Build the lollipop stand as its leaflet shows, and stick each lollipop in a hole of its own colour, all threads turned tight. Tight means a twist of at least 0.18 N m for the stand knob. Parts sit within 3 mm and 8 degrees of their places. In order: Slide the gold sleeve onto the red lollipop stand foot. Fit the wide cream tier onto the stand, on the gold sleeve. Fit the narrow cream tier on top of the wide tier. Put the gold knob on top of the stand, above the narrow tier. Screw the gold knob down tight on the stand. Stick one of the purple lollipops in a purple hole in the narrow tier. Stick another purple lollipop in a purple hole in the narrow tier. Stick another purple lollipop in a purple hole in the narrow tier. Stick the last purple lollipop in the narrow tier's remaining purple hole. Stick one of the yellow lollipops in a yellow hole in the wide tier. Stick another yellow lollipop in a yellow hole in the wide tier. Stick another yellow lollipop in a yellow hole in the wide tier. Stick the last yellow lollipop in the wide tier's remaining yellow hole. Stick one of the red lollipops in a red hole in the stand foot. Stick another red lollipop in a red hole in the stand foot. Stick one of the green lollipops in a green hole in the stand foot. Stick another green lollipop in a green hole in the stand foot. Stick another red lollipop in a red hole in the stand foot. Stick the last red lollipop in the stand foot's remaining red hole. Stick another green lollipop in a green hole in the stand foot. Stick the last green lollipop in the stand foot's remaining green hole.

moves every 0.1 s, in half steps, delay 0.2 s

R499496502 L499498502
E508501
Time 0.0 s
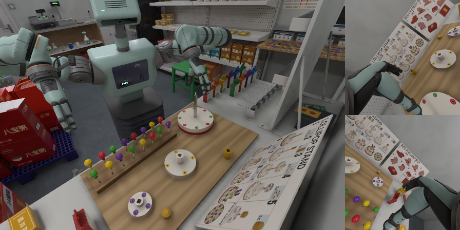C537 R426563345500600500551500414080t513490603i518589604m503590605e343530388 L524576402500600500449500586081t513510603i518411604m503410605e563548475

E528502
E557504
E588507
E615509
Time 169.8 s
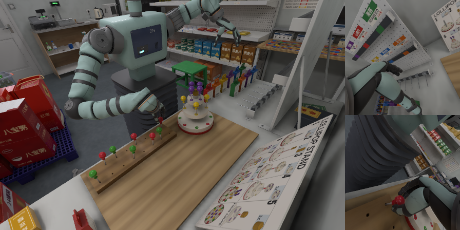C537 R480617407506600503534495594022t513521605i518556605m503555606e401584390 L563551454500600500404500528081t513510603i518411604m503410605e574500528

Rt500503499i500499500m500497499
R497496505495500497500t500508498i500498499m500496498
R497492510489500496500t501513497i500496498m500495498
R496478507490500497500i500495498
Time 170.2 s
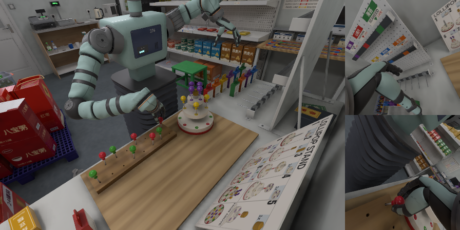C537 R480617407506600502534496594021t513521605i518555606m503554606e401584390 L563551454500600500404500528081t513510603i518411604m503410605e574500528

R500462504t500511498
R507460508500502500500t500510498
R515466518500506500500t500508498i500496499
R535470535500510500500e539508496
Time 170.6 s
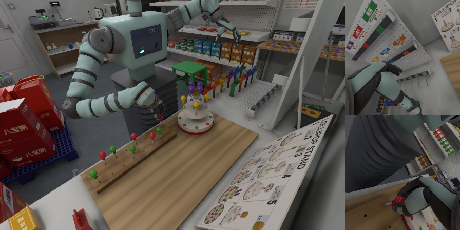C537 R480612408508600497534500594019t513523605i518554605m503554606e401581388 L563551454500600500404500528081t513510603i518411604m503410605e574500528

R555474553500514500500
R564480565501516498500
R569484570501520498500t500509498
R572492567501520498500t500511498i499495499e581524519
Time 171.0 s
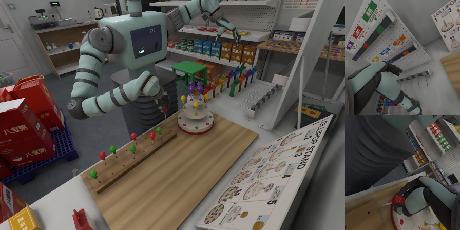C537 R490606416508600496542501591019t513522604i518554605m503554606e413583387 L563551454500600500404500528081t513510603i518411604m503410605e574500528

R573500563501518498500t500512497i499494498m501494498e578528529
R561504552501514498500e564522529
R543504538501510498500e546514523
R521502521i500494499e525510514
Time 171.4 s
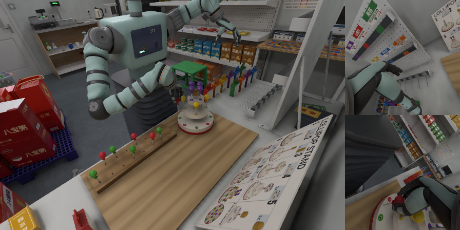C537 R507606432507600495555500583019t513523605i518554605m503554606e429588392 L563551454500600500404500528081t513510603i518411604m503410605e574500528

R505500507e508504507
Rt500508498i500496499m500495498
hold
hold
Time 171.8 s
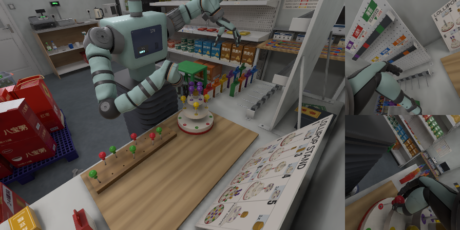C537 R510606434507600495557500582019t513523605i518554605m503554606e432589394 L563551454500600500404500528081t513510603i518411604m503410605e574500528

hold
R498504499
R496510498
R496514500
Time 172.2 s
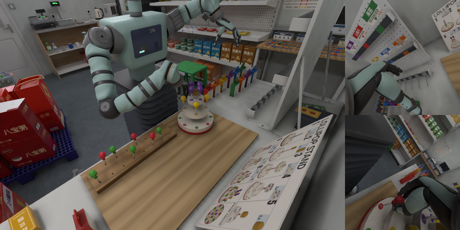C537 R510607434507600495557500582019t513522605i518554605m503554606e432589394 L563551454500600500404500528081t513510603i518411604m503410605e574500528

R496516500
R497510501
hold
hold
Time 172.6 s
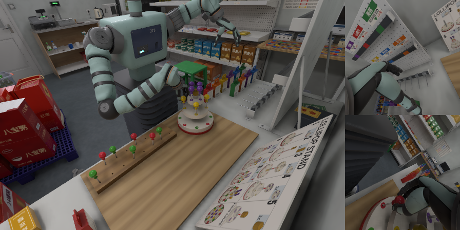C537 R510610434507600495557500582019t513522605i518554605m503554606e430591395 L563551454500600500404500528081t513510603i518411604m503410605e574500528

hold
R498504499t500504499i500498499m500498499
R498510499t500499500i500499500m500499500
R499510502i500501500m500501500
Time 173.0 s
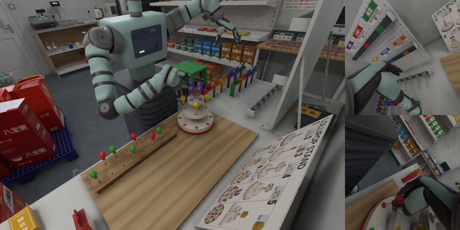C537 R510611434507600495557500582019t513522605i518554605m503554606e430591395 L563551454500600500404500528081t513510603i518411604m503410605e574500528

R499506502t500499500i500502500m500502500
R497502501t500498500i500503500m500503500
R497498501t500497500i500503500m500503500
R497494501t500492500i500509501m500509500
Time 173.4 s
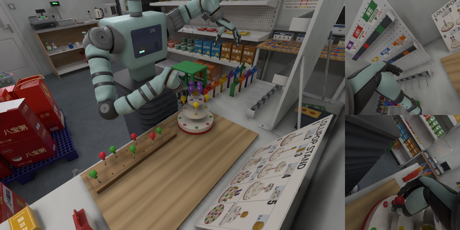C537 R510613434507600495557500582024t513520605i518557605m503557606e430592396 L563551454500600500404500528081t513510603i518411604m503410605e574500528

R497490501m500509500
R495480502500502500500
R488466498499506502500t499498500m501503500
R471452486501514503500e484480475
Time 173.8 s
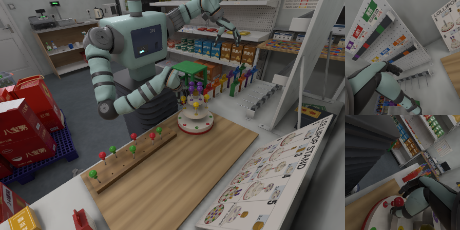C537 R509610434507600495558500581039t513513605i518565606m503566606e430591395 L563551454500600500404500528081t513510603i518411604m503410605e574500528

R453444474503522504500e463472468
R442446461503530506500e448464462
R440454451504534509500e439462466
R444468444506534510500e432466474
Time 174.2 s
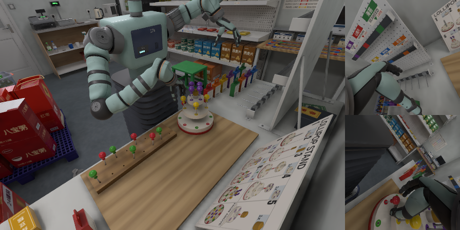C537 R501600428504600495570501571040t512512605i518565606m504566606e422585388 L563551454500600500404500528081t513510603i518411604m503410605e574500528

R450480438505534507500e427470483
R455492436505536507500e429478493
R461502435505536507500
R464510432506536506500
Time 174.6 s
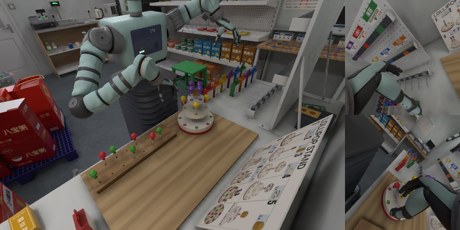C537 R489596415497600500587503550040t512512605i518565606m504566606e406578385 L563551454500600500404500528081t513510603i518411604m503410605e574500528

R467518431506536506500
R470524431506534506500e452500517
R469528428506534506500e459506521
R469536424507536504500
